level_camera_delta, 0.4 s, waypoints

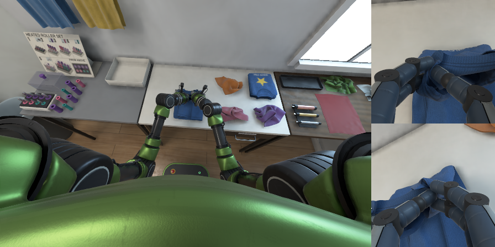R 80 667 514, 4 62 79, 93 27 -26, 0, tips 0 -4 144, 12 5 148, -12 2 144. L -24 668 520, 4 62 79, 98 14 -16, 0, tips 0 5 145, 12 -8 148, -12 -10 145. Base. Head 3 66. Camera 1600, 0 91 41, 100 0 0

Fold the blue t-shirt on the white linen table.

R497535459t500522486i500478488m500486493 L498535459500500500500t500487493i500513494m500504498 B500500500
